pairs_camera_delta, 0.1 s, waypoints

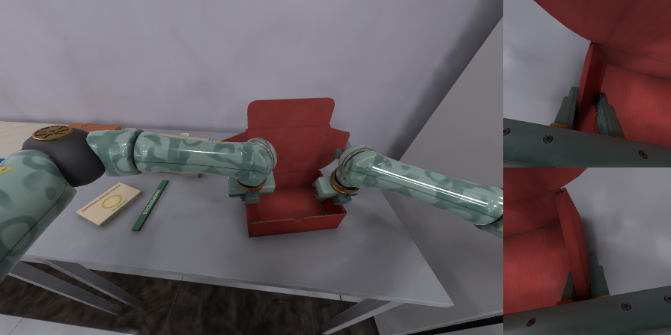R 229 100 540, -3 49 87, 99 -8 8, 9. L -6 86 502, -5 47 88, 99 -7 9, 26. Base. Head 0 40. Camera 444, 0 -76 -64

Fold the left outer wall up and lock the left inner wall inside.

R: position x=-2 y=+4 z=+4 rotation rx=+1.5 ry=+0.1 rz=-0.1 grip=-9 | L: position x=-8 y=+11 z=+4 rotation rx=-0.9 ry=-4.4 rz=+5.4 grip=-11 | base forward=+0 left=+0 turn_left=+0.0 | head pan=-0.8 tilt=+0.5
